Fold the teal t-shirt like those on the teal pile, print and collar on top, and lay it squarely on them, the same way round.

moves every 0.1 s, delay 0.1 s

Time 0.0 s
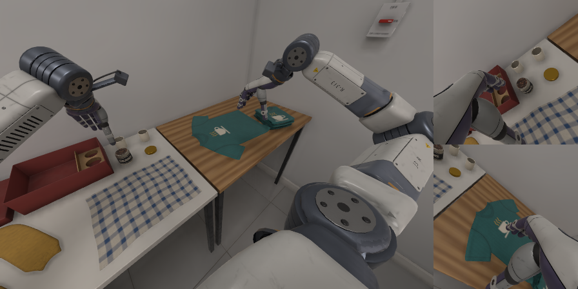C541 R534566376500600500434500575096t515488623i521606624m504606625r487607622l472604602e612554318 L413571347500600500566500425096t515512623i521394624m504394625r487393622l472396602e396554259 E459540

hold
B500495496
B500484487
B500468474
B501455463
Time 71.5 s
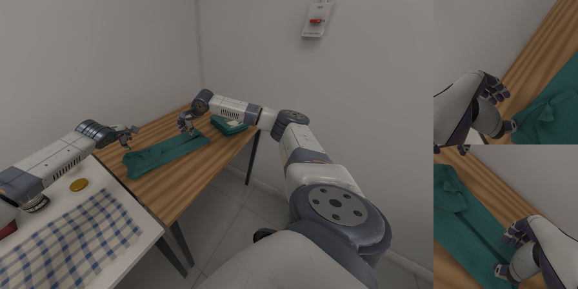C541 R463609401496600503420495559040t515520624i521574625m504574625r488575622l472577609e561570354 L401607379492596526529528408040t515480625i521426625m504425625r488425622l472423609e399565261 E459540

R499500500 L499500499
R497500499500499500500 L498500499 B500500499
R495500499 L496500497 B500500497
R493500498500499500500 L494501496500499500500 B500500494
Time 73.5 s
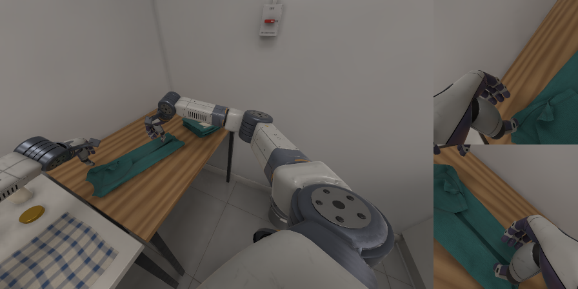C541 R429609389496600502409495542040t515520624i521574625m504574625r488575622l472577609e532571357 L373608354486596524547528416040t515480625i521426625m504425625r488425622l472423609e382565239 E459540

R470500485500495500500 L476500474500495500500 B500500476
R469500483500494501500 L477500473500495500500 B500500475
R469500482500494501500 L477500473500494500500 B500500475
R471500483501495500500 L478501473500495499500e491499477 B500500476
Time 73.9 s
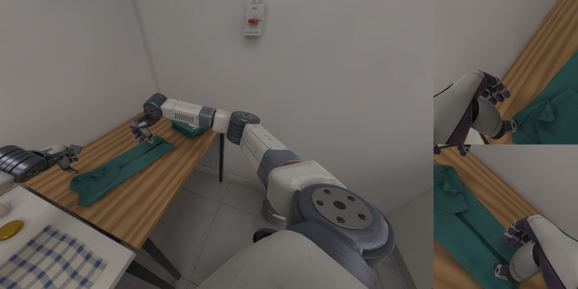C541 R417609382495600502406495535040t515520624i521574625m504574625r488575622l472577609e522571355 L363607344485596523553528420040t515480625i521426625m504425625r488425622l472423609e378565229 E459540

R471500483501495500500 L479500473500495500500e492498477 B500500477
R472500482500495500500 L479500472500495500500e492496475 B500500477
R473500481500495500500 L480500473500495500500 B500500477
R474500482500495500500 L481500473500495500500 B500500477
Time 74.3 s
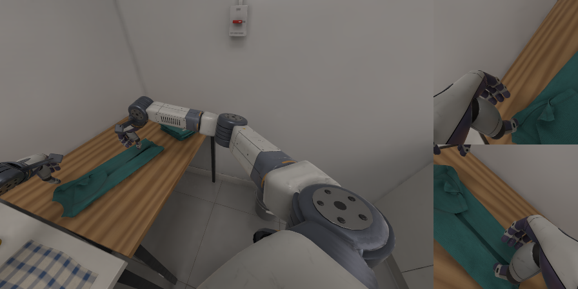C541 R405609375495600501404495528040t515520624i521574625m504574625r488575622l472577609e511571352 L355608333483596522558528424040t515480625i521426625m504425625r488425622l472423609e374564220 E459540

R475499483500495500500 L483499474500495500500 B500500478
R477500483500496500500 L484500475500495500500 B500500480
R478500483500496500500 L485500476500496500500 B500500481
R480500484500496500500 L486501477500496500500 B500500482
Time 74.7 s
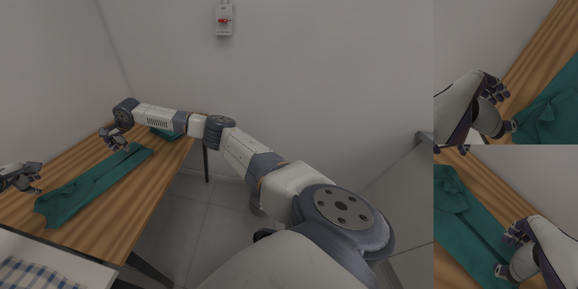C541 R396608368495600501403495522040t515520624i521574625m504574625r488575622l472577609e502571348 L348607322482596521563528428040t515480625i521426625m504425625r488425622l472423609e372564211 E459540

R481500485500496500500e483497490 L487501479499496500500 B500500483
R483500486500497501500e485496492 L489500481499497500500 B500500484
R484500486500497501500 L490500482500497500500 B500500486
R487501488500497500500 L491500483500497500500 B500500487
